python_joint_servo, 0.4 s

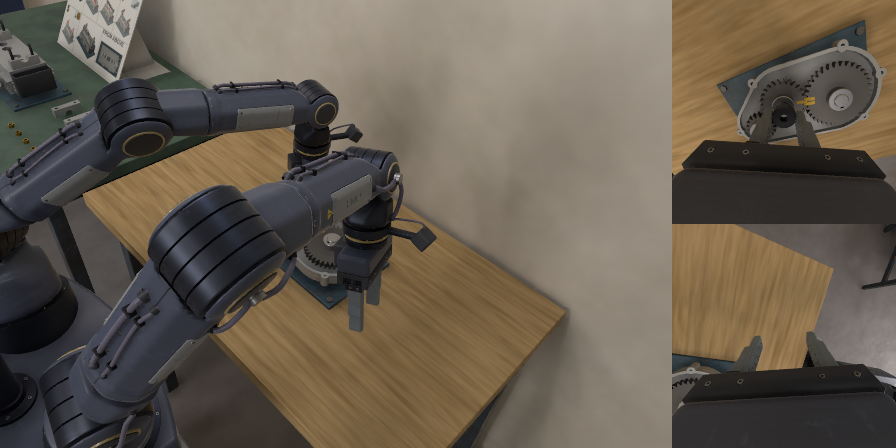R joints 13 20 19 93 -40 84 85, 430 -317 170, -15 -26 -95, -91 -35 24, 64. L joints -44 67 -48 51 25 80 165, 589 -18 113, 0 0 -100, -44 -90 0, 33. Torso joints 504. Base. Camera 14 -620 814, 54 50 -68, 71 -70 6
right.servo_j([0.225, 0.358, 0.328, 1.624, -0.700, 1.470, 1.491])
right.gripper.move(0.064)
left.servo_j([-0.764, 1.175, -0.844, 0.885, 0.431, 1.395, 2.887])
left.gripper.move(0.033)
torso.move(0.504)
base.move(0.000, 0.000, 0.000)

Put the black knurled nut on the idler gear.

left.servo_j([-0.760, 1.182, -0.840, 0.887, 0.432, 1.384, 2.884])
left.gripper.move(0.000)
